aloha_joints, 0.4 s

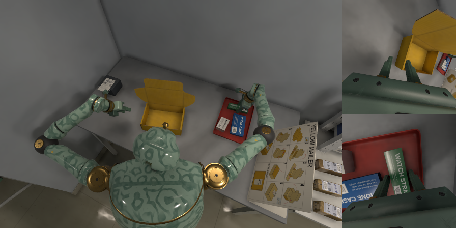R joints 114 59 -103 55 -99 97 -106, 619 -503 20, 8 22 -97, 94 -34 0, 52. L joints 125 66 -88 122 -102 81 34, 529 208 167, 33 -42 -84, -8 -90 42, 35. Torso joints 144. Base. Camera -16 -88 1029, 51 3 -86, 0 -100 -4
[2.178, 1.158, -1.531, 2.123, -1.773, 1.415, 0.589, 0.32, 1.990, 1.038, -1.802, 0.966, -1.730, 1.695, -1.849, 0.47, 0.144, 0.000, 0.000, 0.000]

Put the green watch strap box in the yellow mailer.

[2.178, 1.159, -1.531, 2.124, -1.773, 1.415, 0.589, 0.32, 2.019, 1.041, -1.808, 0.973, -1.744, 1.725, -1.853, 0.35, 0.144, 0.000, 0.000, 0.000]
